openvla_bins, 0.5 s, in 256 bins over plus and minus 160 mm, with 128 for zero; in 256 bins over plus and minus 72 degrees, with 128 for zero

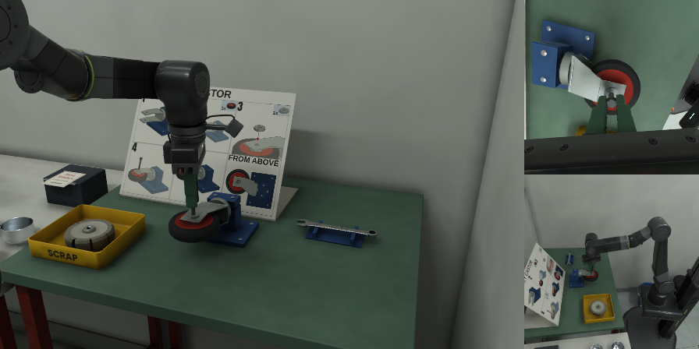R -134 47 923, 0 93 38, -1 38 -93, 12. Base. Camera 518, 0 -92 -38

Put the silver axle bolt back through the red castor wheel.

128 139 133 128 128 128 0 128 128 128
